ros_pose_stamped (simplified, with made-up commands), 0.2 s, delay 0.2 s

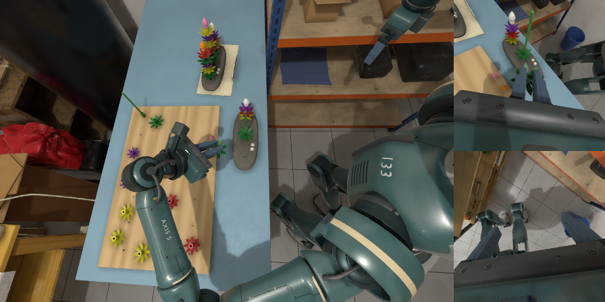R 307 -282 200, 0 0 -100, 0 -100 0, 110. L 425 260 179, -2 -76 -65, -100 3 0, 12. Base. Camera 234 335 681, 30 -17 -94, -68 -73 -9
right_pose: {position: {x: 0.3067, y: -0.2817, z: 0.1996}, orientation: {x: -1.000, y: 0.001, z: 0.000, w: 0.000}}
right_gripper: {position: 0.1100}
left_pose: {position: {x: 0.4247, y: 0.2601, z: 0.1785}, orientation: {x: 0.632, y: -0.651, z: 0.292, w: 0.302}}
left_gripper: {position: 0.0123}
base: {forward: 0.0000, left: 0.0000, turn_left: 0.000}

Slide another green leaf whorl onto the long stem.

right_pose: {position: {x: 0.3068, y: -0.2816, z: 0.1999}, orientation: {x: -1.000, y: 0.001, z: 0.000, w: 0.000}}
left_pose: {position: {x: 0.4333, y: 0.1927, z: 0.2319}, orientation: {x: 0.658, y: -0.622, z: 0.307, w: 0.294}}
left_gripper: {position: 0.0000}
base: {forward: -0.0002, left: 0.0001, turn_left: 0.000}
